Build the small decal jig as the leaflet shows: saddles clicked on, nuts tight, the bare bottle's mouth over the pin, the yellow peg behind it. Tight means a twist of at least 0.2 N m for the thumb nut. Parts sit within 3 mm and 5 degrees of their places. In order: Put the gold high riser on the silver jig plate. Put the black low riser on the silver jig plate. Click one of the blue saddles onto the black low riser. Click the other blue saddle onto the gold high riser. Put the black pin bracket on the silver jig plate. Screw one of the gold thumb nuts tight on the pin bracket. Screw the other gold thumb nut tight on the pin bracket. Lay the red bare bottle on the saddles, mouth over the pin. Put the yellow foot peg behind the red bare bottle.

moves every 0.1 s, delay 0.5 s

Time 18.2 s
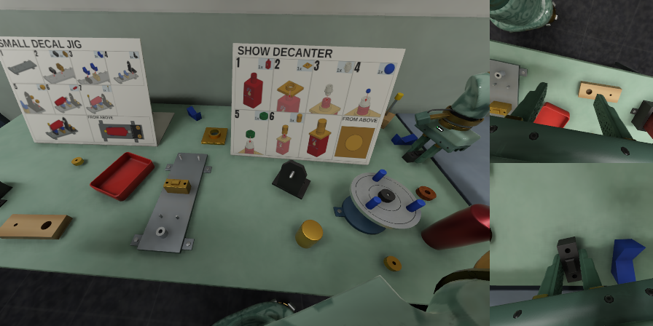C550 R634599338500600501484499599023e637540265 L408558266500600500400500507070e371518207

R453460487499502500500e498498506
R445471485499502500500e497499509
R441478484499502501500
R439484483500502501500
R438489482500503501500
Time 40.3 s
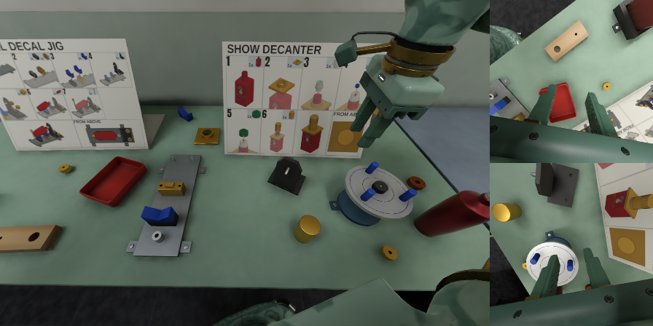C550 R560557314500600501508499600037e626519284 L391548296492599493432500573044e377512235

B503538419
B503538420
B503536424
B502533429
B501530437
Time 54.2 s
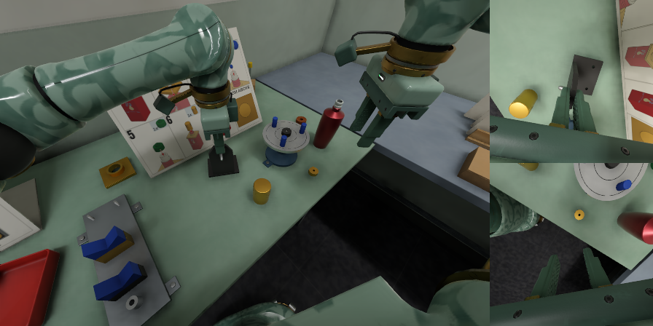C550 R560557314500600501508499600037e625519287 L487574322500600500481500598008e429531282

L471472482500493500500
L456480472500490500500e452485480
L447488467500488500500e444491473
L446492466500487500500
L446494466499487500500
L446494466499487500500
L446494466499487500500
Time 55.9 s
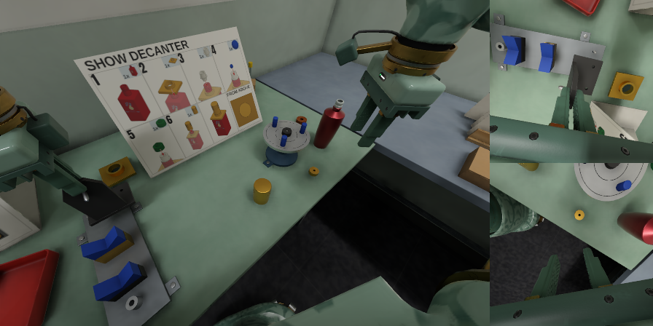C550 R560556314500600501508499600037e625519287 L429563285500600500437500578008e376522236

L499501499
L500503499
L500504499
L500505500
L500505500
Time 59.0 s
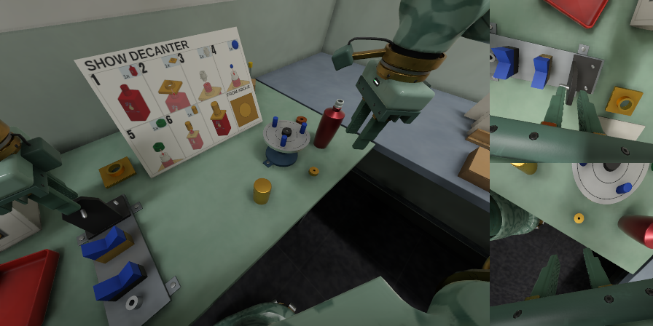C550 R558563316495600501510500599037e626523287 L426566282500600500435500576020e375524234

R499507501 L486494486499472500500
L486495486500471501500
L485496485500471501500
L485496486500472500500
L486496486500473500500
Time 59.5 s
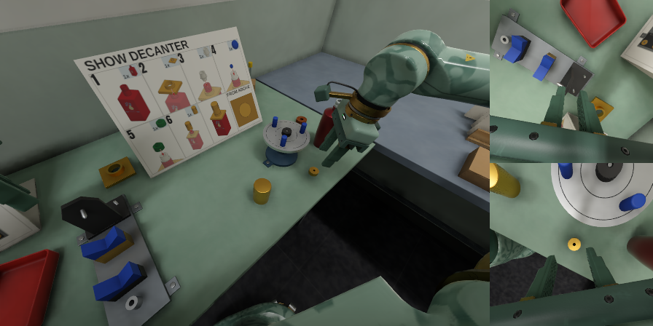C550 R553581322480598503517500599045e628530286 L420557277500600500409500541020e373517224

L487497488500475500500
L489499489499478500500
L491504491499482501500
L492507493500485501500
L495505496
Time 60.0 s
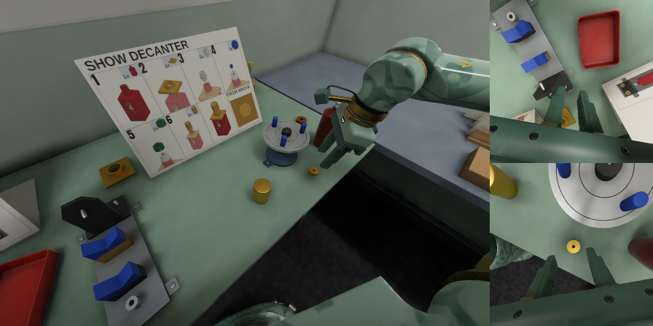C550 R552582322480598504517500599045e628530285 L412555270500600501400500490020e371517213

L499502498500497500500
hold
hold
R501507500
R501516501
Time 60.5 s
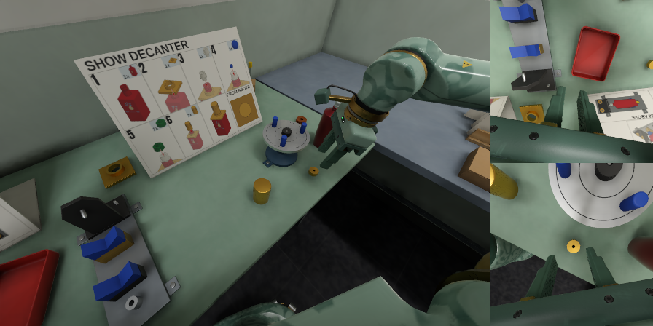C550 R552582322480598504517500599045e628530285 L408556266500600501408500461020e371519207

R500522501
R499523501
R498522501
R497519500
R497514500e497500504
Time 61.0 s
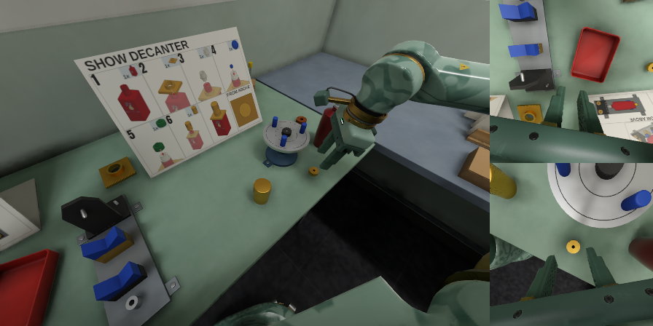C550 R553585322480598504517500599045e628531286 L408557265500600500408500461020e371519207

R498511500e498498503
R499506500
hold
hold
R500499499500500500460
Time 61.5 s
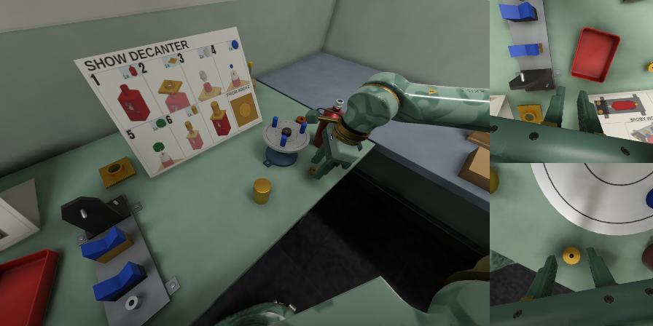C550 R551596323480598503517500599045e627533287 L408557266500600500408500461020e371519207

R500499499500500500460
R500499500500500500466
hold
hold
hold
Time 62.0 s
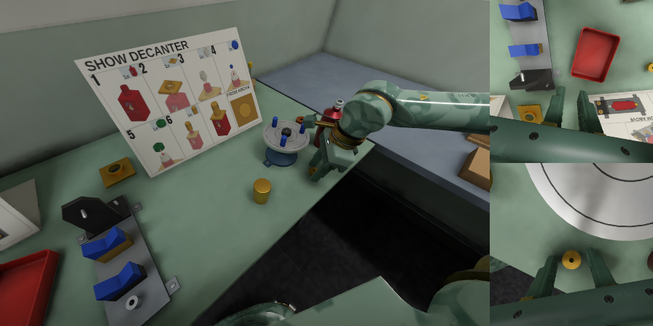C550 R551598323480598504517500599034e626533288 L408557266500600500408500461020e371519207

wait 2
R500483500
R500466500
R499451500
R497445500
R494441500499499500500
R491442501499498499500
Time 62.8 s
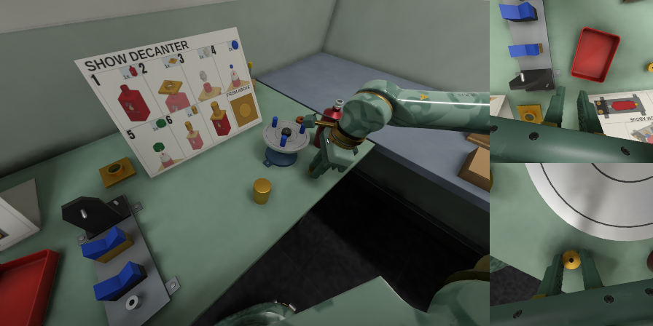C550 R551595323480598504517500599025e626532288 L408557266500600500408500461020e371519207

R487447502500496499500e485475513
R482455502500495500500e484474513
R478468502500494500500
R476480502500494500500
R484491502
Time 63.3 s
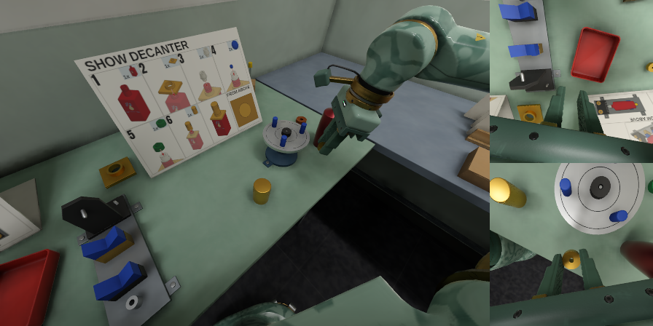C550 R549567323480598503516500599025e624525289 L408557266499600500408500461020e371519207

R494497501
hold
L500499499
R500499499
B500497506
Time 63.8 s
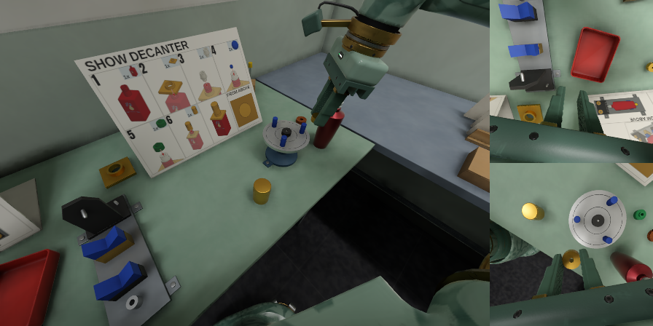C550 R539553324480598501507500600025e616515296 L408557266500600500408500461020e371519207

B500492516
B500487528
B501481539
B501476550
B502472560
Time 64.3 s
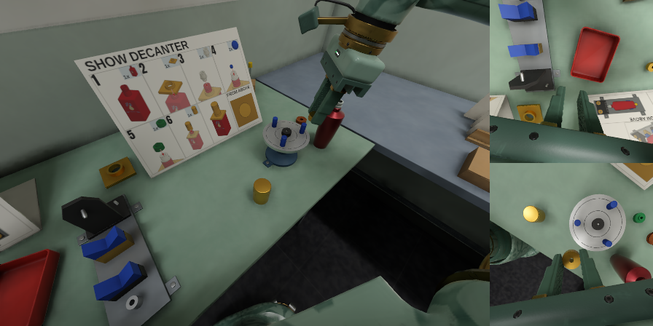C550 R539552324480598502507500600025e616515297 L408557266500600500408500461020e371519207

B502468567
B502465574
B503463578
B503462580
B503461582
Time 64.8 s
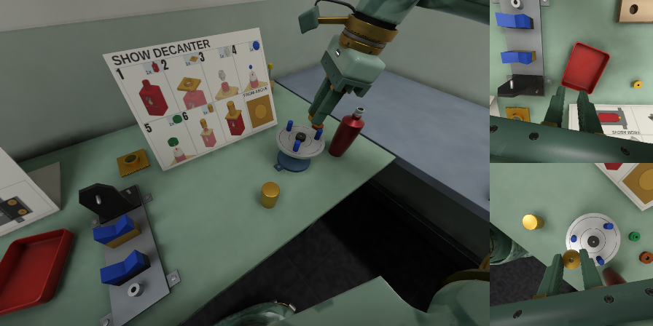C550 R539552324480598501507500600025e615515297 L408557266500600500408500461020e371519207

B503462580
B503463578
B502466571
B502469565
B501472558
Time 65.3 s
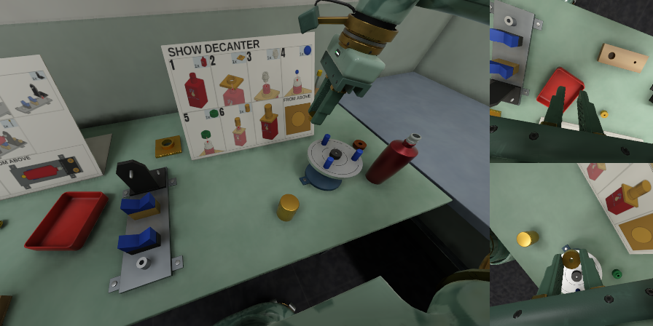C550 R539553324480598501507500600025e615515297 L408557265500600500408500461020e371519207

B501477548
B501482537
B501488525
B500494514
hold
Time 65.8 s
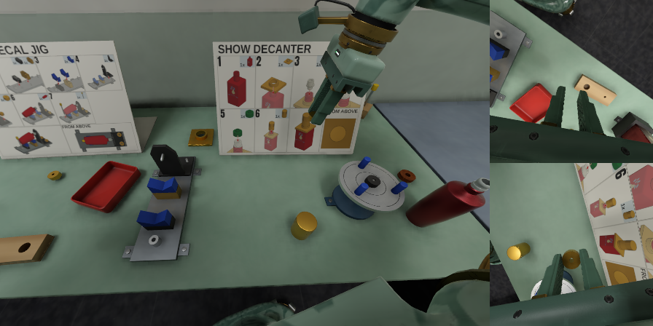C550 R539552324480598501507500600025e615515297 L408557265500600500408500461020e371519207

hold
hold
R498500500500499500500
R484499501500496500500
R468499504500492500500
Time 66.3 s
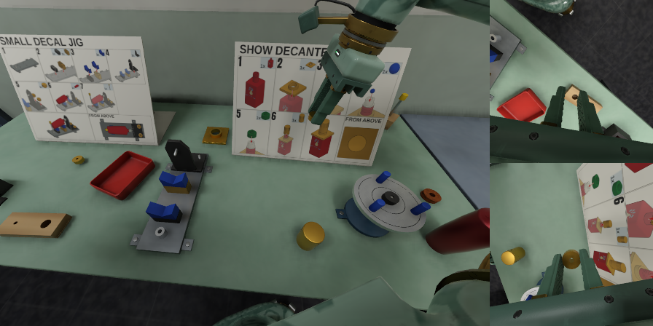C550 R539552324480598501507500600025e616515297 L408557266500600500408500461020e371519207

R453499506500489500500
R445500507500486500500
R441502507501485501500
R440504508501485501500
R440508507501485501500
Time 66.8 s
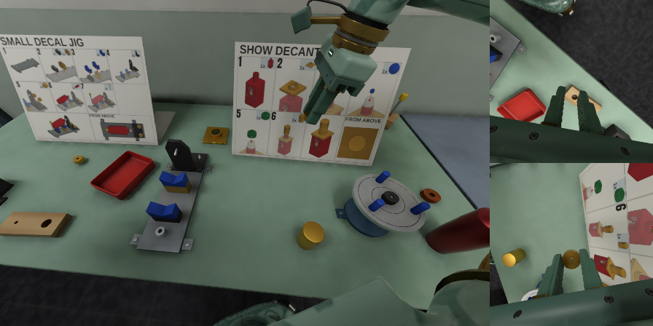C550 R532552325480598500501500600025e610513301 L408557266499600500408500461020e370519207

R440512507500485501500
R443517507500485501500
R445523507501486501500
R451532506501488501500
R458538505501489501500
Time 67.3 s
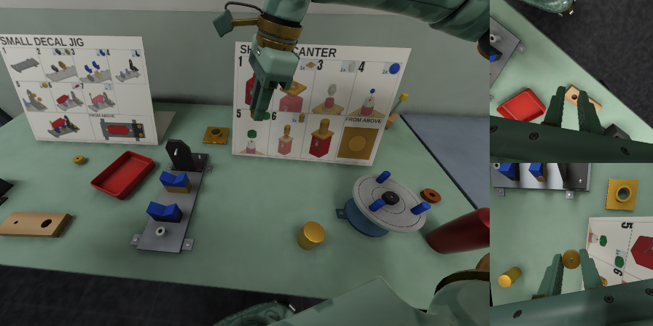C550 R502555329481598495475500597025e582509314 L408557266499600500408500461020e371519207

R469542504501492501500
R480542503501495501500
R489539502500497501500
R495532501
R499519500
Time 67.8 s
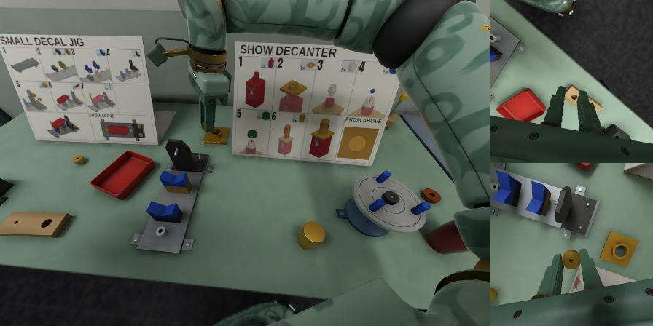C550 R475569332483598490453501588025e555516319 L408557266499600500408500461020e371519207

R500506499
hold
hold
hold
R500502500
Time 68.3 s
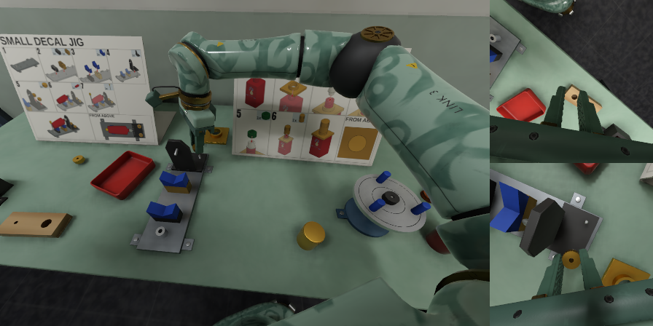C550 R469587333482598489448501586025e548527319 L408557265500600500408500461020e371519207

R500504500
R500505500
R500505500
R500505500
R500505499
R500505499
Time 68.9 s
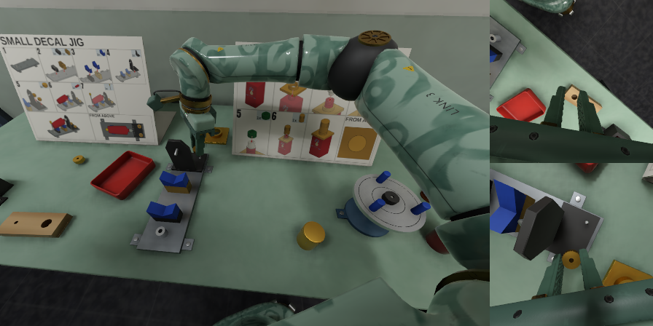C550 R469588333482598489448500586025e548527320 L408557266500600500408500461020e371519207

R500505500
R500505500
R500505499
hold
R500499499
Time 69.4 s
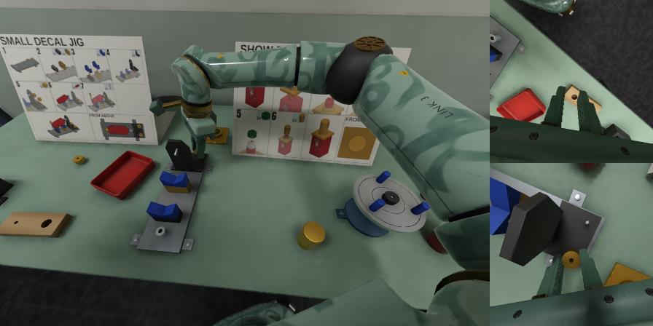C550 R468591333482598489448500586025e548529320 L408557266500600500408500461020e371519207

hold
hold
hold
hold
hold
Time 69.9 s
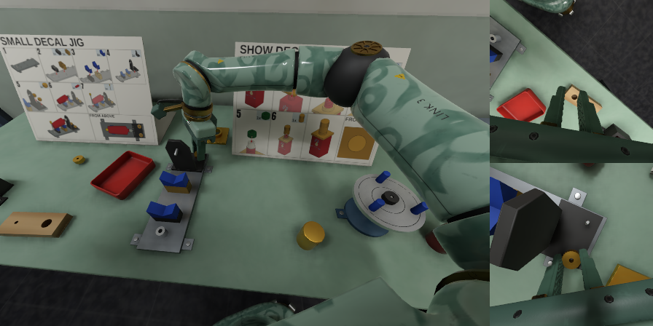C550 R468592333482598489448500586025e548530320 L408557266500600500408500461020e371519207

R500499499500500500510
R500499499500500500508
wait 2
R500500500501500499500
R501500500503500496500
R501500500505500493500
R501500501506500491500
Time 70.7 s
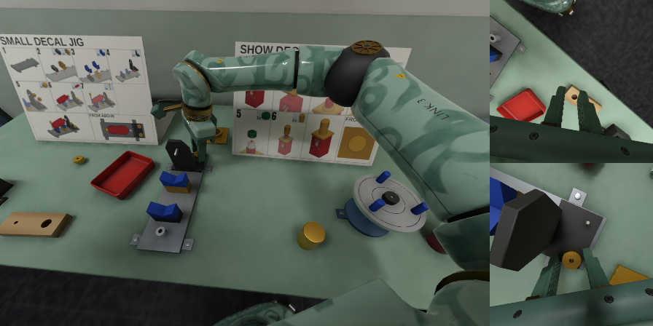C550 R468592333482598489448500586033e548530320 L408557266500600500408500461020e371519207

R501499501506500491500
R501499500505500492500
R501499500504500494500
hold
R501499500501500499500
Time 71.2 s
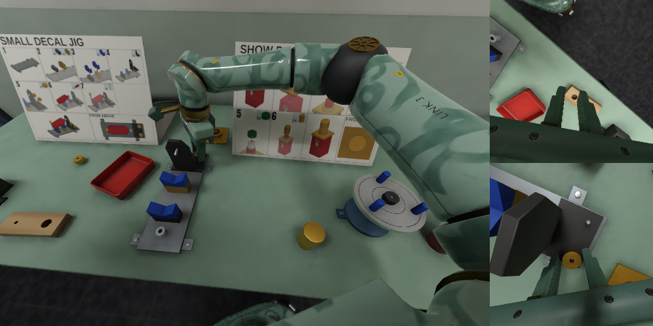C550 R468593333489599494448500586033e543527319 L408557266500600500408500461020e371519207

hold
hold
R500500499
R500500499500496500500
R500500499500478499500
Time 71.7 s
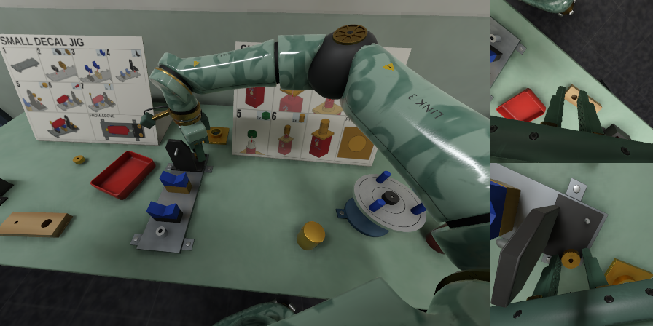C550 R469592333499600500448500586033e539525317 L408557266500600500408500461020e371519207

R500499499500458499500
R500499499499447500500
R501499500499445500500
R501500500499445499500
R500499500500452499484
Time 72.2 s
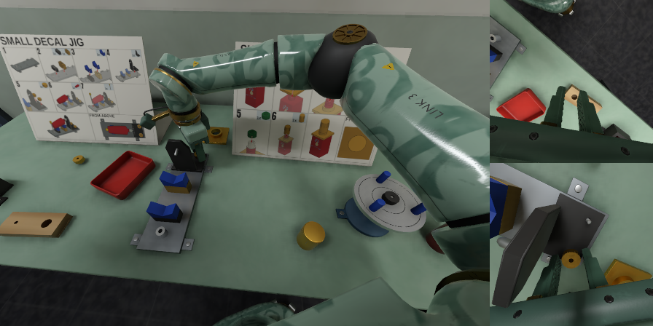C550 R469593333500600501438500578033e538524317 L408557266500600500408500461020e371519207

R500499499500489500500
R501499499500530501500
R500499499500551501500
R500499499501555500500
R500499499501555500500
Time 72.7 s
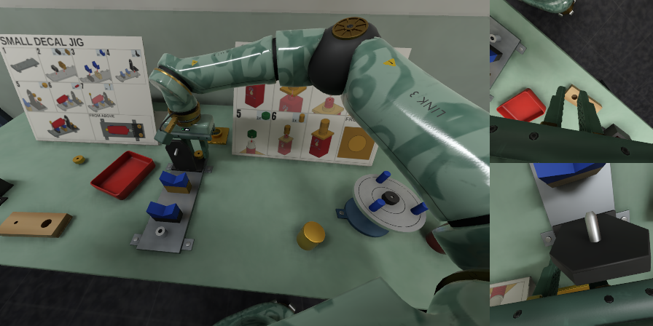C550 R469593333500600500400500495029e538522316 L408557266500600500408500461020e371519207

R500499499501552501500
R500499499500533501500
R500499500500509501510
R500499500500480500500
R500499499500457500500
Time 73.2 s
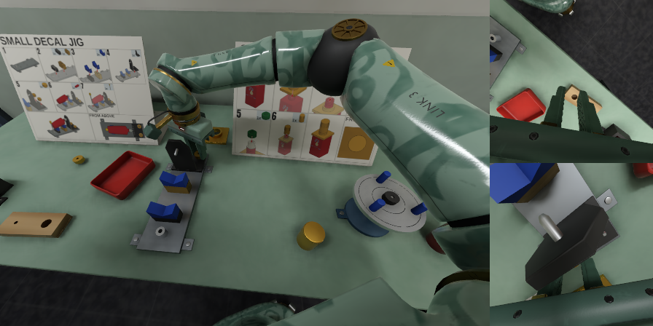C550 R469593333501600500426500567025e538523316 L408557265500600500408500461020e371519207

R500500499500447500500
R501500500500445500500
R501500500499445499500
R500499500499452499482
R500499500500489500500
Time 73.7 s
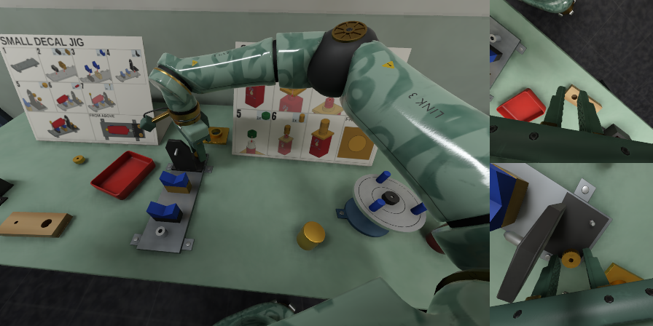C550 R469592333500600500425500566035e538523316 L408557266500600500408500461020e371519207

R501499500501529500500
R500499500501551500500
R500499500501556501500
R500499500501556501500e503507502
R500499500500552501500
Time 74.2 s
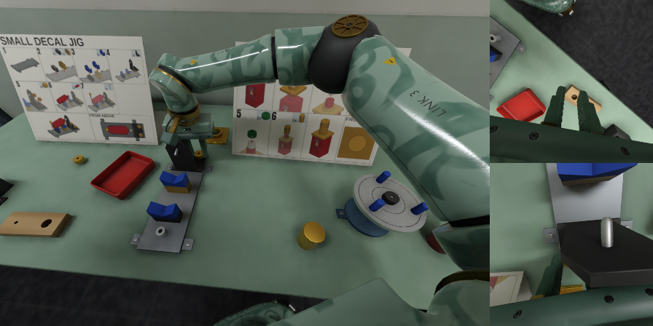C550 R469593333500600500400500496025e538522316 L408557266500600500408500461020e371519207

R500499500500533501500
R500499500501509501510
R500499500501480500500
R500499499500457500500
R500499499499447499500
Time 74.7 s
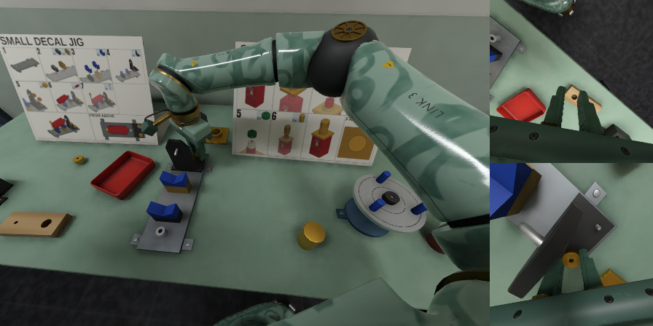C550 R469592333500600500439500579025e538524317 L408557265500600500408500461020e371519207

R501499500500445499500
R501500499500445500500
R501500499499452500482
R500499500499489500500
R500499500500530500500
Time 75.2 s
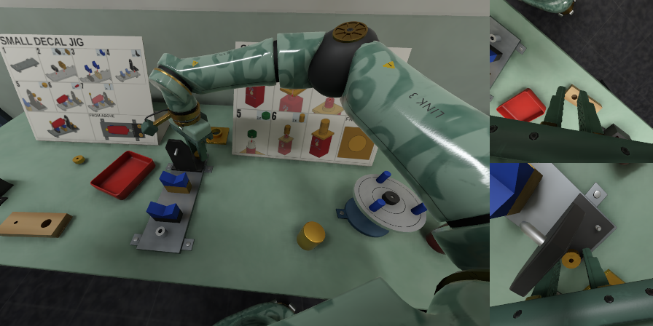C550 R469592333500600500413500549035e538523317 L408557265500600500408500461020e371519207

R500499500501551500500
R500499500501555500500
R500499500501556500500
R500499500501552501500
R500499500501533501500
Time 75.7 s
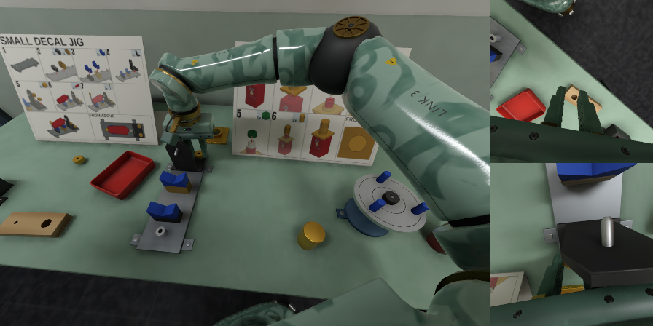C550 R469593333500600500401500513025e538523316 L408557265500600500408500461020e371519207

R500499500500509501510
R500499500500480500500
R501499499500458500500
R501499499500446500500
R501500500500445499500
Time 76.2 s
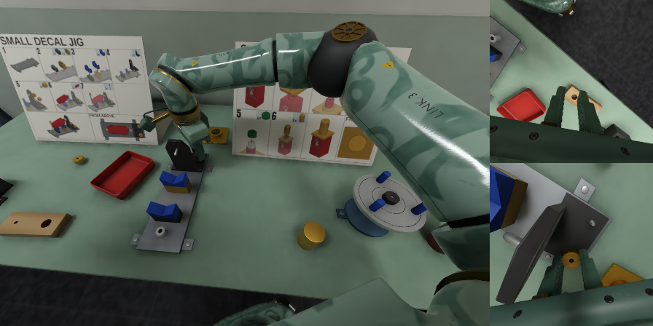C550 R469593333500600500447500584025e538524317 L408557265500600500408500461020e371519207

R500500500500445499500
R500499499500452499482
R500499499500489500500
R500499500500529500500
R500499500500551501500
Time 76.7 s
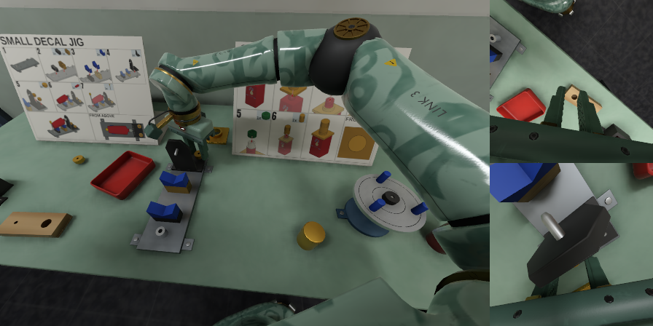C550 R469592333500600500405500531035e538523316 L408557265500600500408500461020e371519207

R500499500501556501500
R500499500501556501500
R500499500501552501500
R500499500501532501500
R500499500500509500510
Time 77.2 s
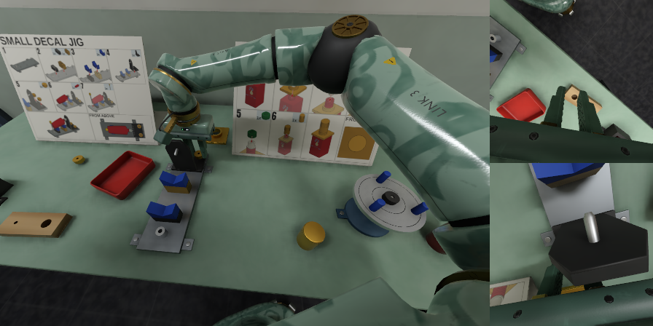C550 R469592333500600500405500532025e538522316 L408557265500600500408500461020e371519207

R500499500500480500500
R500499499500458500500
R501500499500447500500
R501500499500444500500
R500499500499444499500
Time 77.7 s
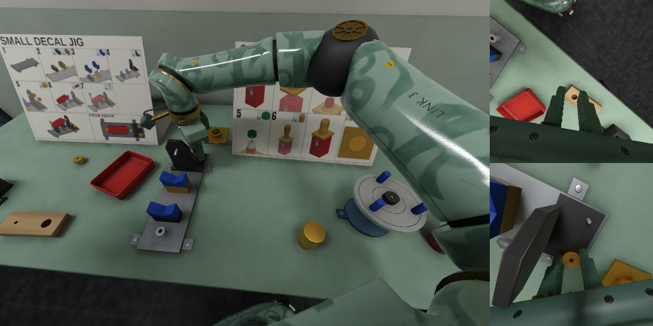C550 R469592333500600500447500585026e538523317 L408557265500600500408500461020e371519207

R500499500500452499482
R500499500500490500500
R500499499500530501500e502506502
R500499499500551501500
R500499499501555501500
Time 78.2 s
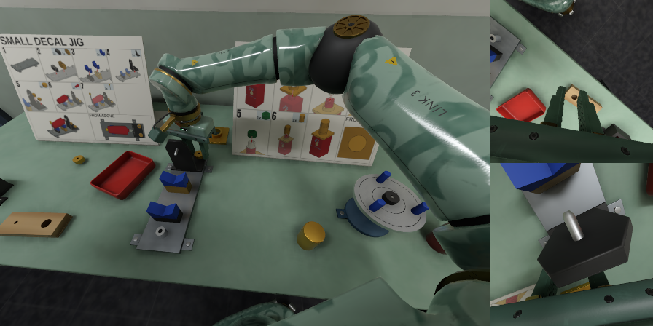C550 R469593333500600500401500511035e538522316 L408557265500600500408500461020e371519207

R500499499501555501500
R500499499500552501500
R500499499500533501500
R500499499500513500500
hold
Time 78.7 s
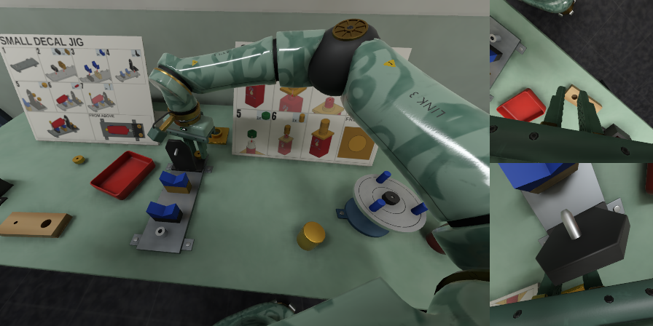C550 R469592333500600500414500551025e538523316 L408557265500600500408500461020e371519207

hold
R500499499500477500510
R500499499500455500500
R500499500500446500500
R500500500500445500500
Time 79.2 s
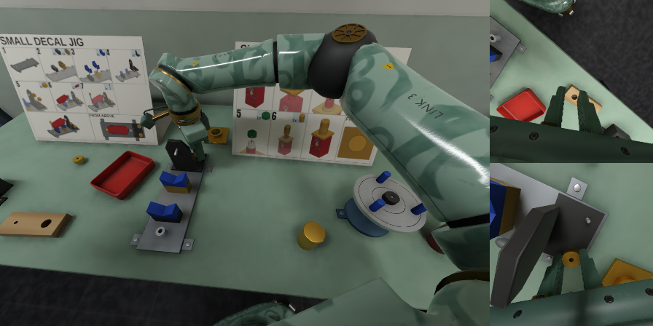C550 R469593333500600500448500586025e538524317 L408557265500600500408500461020e371519207

R501500500499445499500
R501499500499452499482
R500499500500489500500
R500499499501530500500
R500500499501551500500
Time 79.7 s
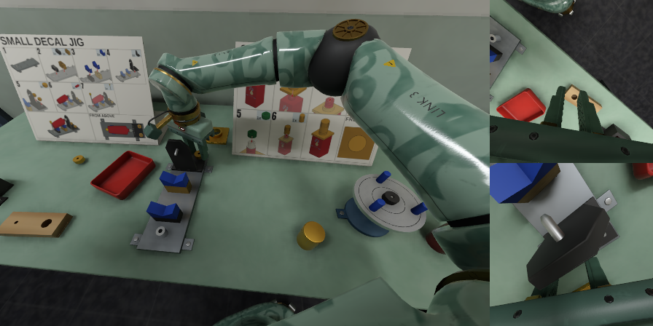C550 R469593333500600501405499531035e538523316 L408557266500600500408500461020e371519207

R500500499500556501500
R500499499500556501500
R500499499501551501500
R500499499501533501500
R500499500501509500510
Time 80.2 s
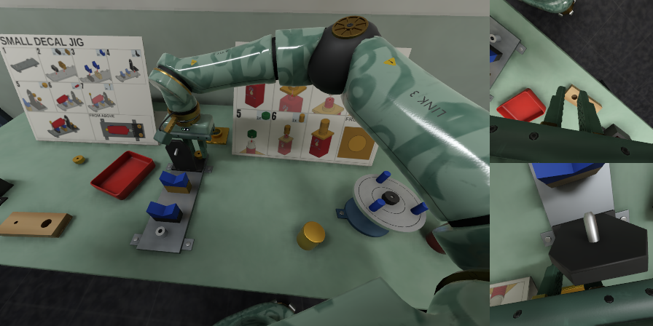C550 R469592333500600500405500532025e538523316 L408557265500600500408500461020e371519207

R500499500500480500500
R500499499500457500500
R501500499500447500500
R501500500500445500500
R500499500499445499500
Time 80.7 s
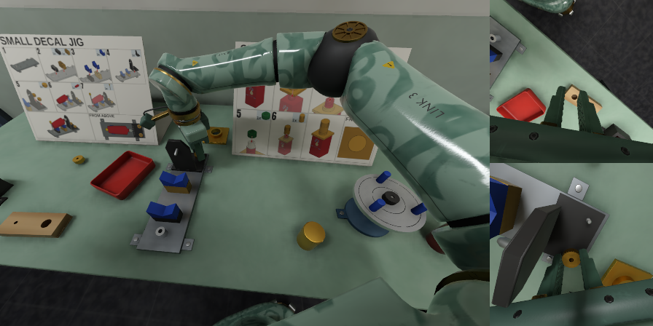C550 R469592333500600500447500585035e538524317 L408557265500600500408500461020e371519207

R500499500499452499482
R500499500500489500500
R501499500501530501500
R500499500501551501500
R500499500500555501500
